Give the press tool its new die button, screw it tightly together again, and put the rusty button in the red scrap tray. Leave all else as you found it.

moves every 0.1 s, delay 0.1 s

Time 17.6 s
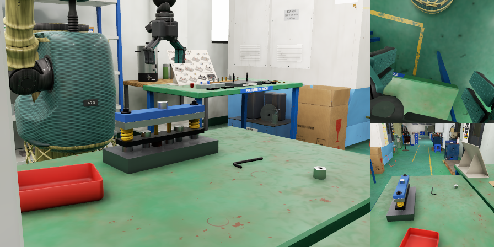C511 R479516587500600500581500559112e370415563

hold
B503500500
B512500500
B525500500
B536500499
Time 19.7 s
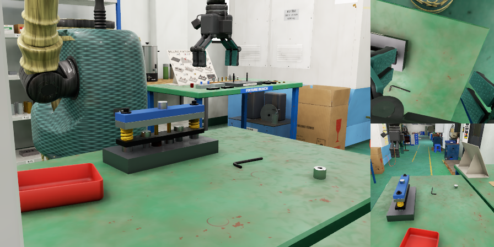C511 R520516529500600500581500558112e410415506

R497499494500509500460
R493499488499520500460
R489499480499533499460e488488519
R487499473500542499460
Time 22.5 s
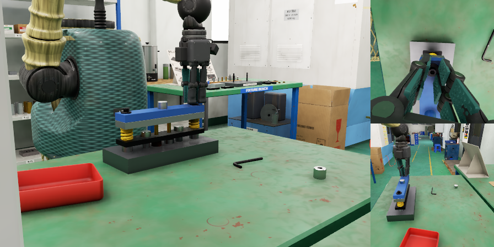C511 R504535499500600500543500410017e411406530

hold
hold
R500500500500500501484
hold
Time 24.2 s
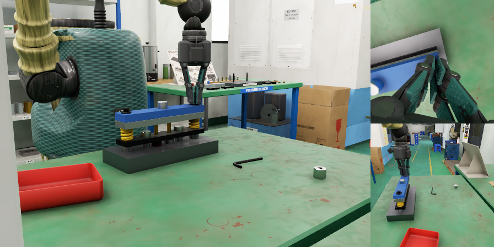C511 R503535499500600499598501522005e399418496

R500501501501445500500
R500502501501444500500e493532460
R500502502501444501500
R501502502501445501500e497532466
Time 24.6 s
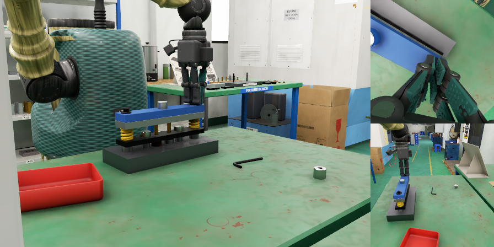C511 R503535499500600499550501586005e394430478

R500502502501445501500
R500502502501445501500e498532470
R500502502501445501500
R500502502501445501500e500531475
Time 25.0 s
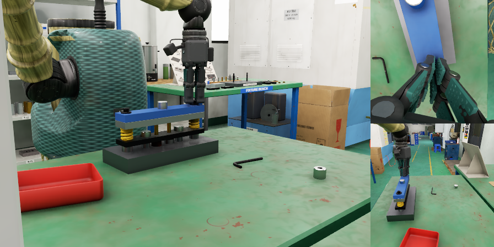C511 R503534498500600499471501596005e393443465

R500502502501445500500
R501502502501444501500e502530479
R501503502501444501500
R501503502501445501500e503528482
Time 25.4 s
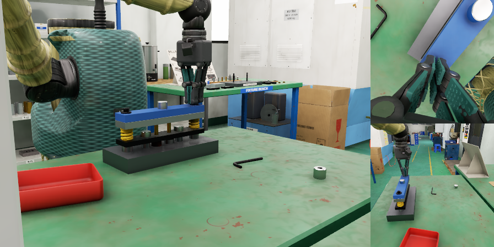C511 R503534498500600499410500544004e393455456

R501503502501445500500
R500503502501445500500e503527485
R501503502501445501500
R501503502501444501500e505526487
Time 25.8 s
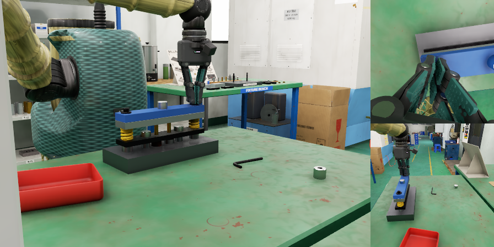C511 R503534498500600499406500465004e394465450

R501503502501448500500
R501503502501467500500
hold
hold
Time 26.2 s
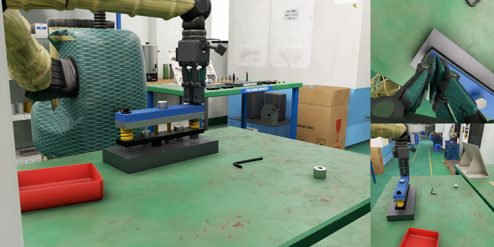C511 R503534498500600499450499413004e395473446

hold
R500502502501501500511
R500501501501506500500e500503499
R500501501500525500500
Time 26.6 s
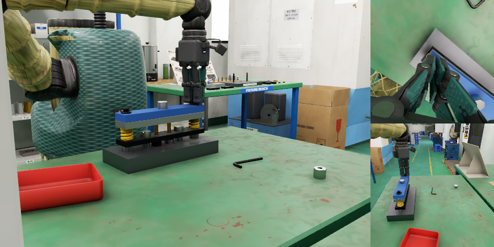C511 R503534498500600500451500413007e395473446

R500500500500544500500e498482509
R500499501500553500500e497478511
R501499500500555500500e497478511
R500499500500555500500
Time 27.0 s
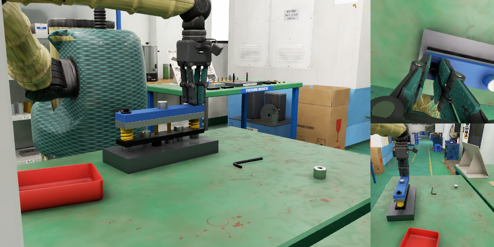C511 R503534499500600500413500451017e394468449

R500499501500555500500e497475514
R500499501500555500500
R500500500499555500500e498476516
R500500500499554500500
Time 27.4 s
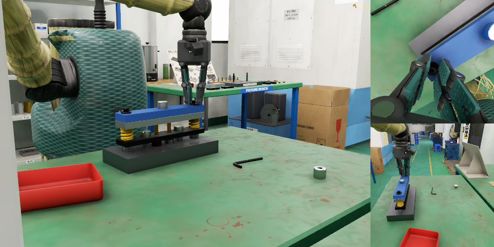C511 R503534499500600500405500531017e393457455

R501500500500554499500e499474519
R501499500500555499500e499473520
R500499500500555500500
R500499500500554500500e501472525
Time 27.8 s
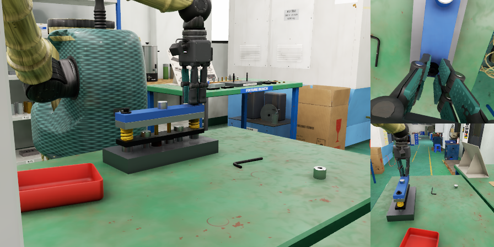C511 R504534499500600500457500590017e393446463

R500499501500554500500e502473526
R500500500500555500500e503472529
R500500500499555500500e504471532
R500499501499554500500
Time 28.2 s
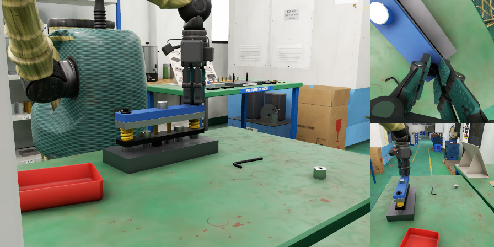C511 R503534499500600500537500593017e394433475

R500499500500554499500e507472537
R500499500500555499500e508473538
R500499500500555500500
R500499500500554500500e513475544
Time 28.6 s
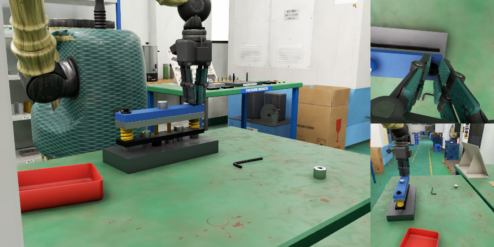C511 R503534499500600500593500537017e397421490

R501499501499554500500e513478545
R500500500500554499500
R500501500500554499500
R500501500500554500500e521484551
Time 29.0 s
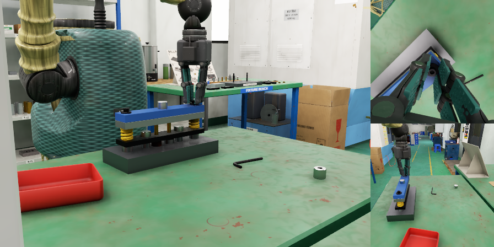C511 R503534499500600500590500457017e403412510

R500500501500551500500e520489546
R500500500499532500500
R500500500499507500483
R500501500500478500500e491504478
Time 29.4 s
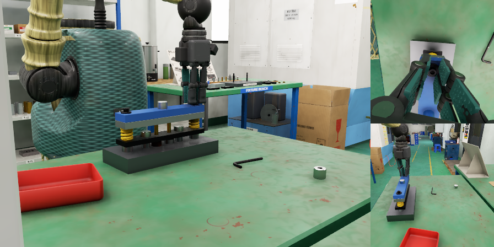C511 R503535499500600500543500410017e410406529

R500501500500456500500
R500500501501446500500e479515448
R500500501500444501500e479519445
R500500501500444501500
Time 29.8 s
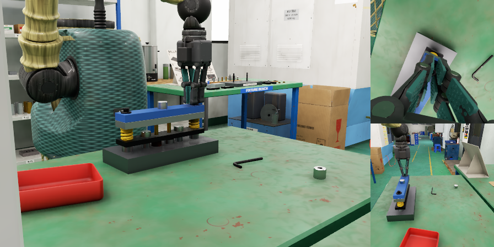C511 R503535499500600499582500443007e405410515

R500500501501444500500e483524448
R500501501501445500500
R500501501501445500500e487529451
R500501501501444501500
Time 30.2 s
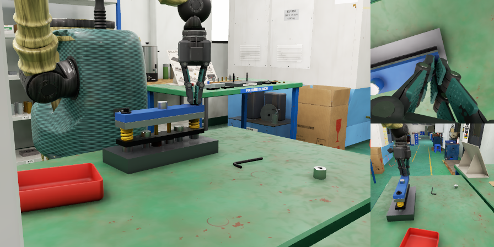C511 R503535499500600499598500522007e398419495

R500501501501444501500e491532456
R500501501501444501500
R500501501501444501500e495533463
R500501501501445501500
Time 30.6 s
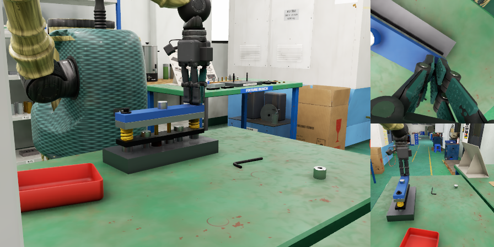C511 R503534499500600499550501586006e394431478

R500501501501445501500e497532468
R500501501501444501500
R500501501501444501500e499531474
R500501501501444501500
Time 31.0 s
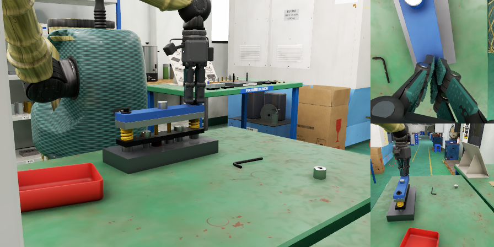C511 R503534498500600499471501596006e393443465

R500501501501445501500e501530478
R500501501501445500500
R500501501501444500500e502529481
R500501501501444500500
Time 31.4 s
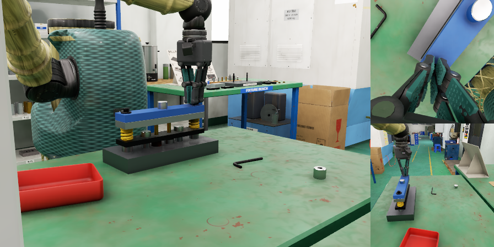C511 R503534498500600499410500545006e393455456

R500501501501444501500e503527484
R500501501500445501500
R500501501501445500500e504526487
R500501501501444500500e504527487
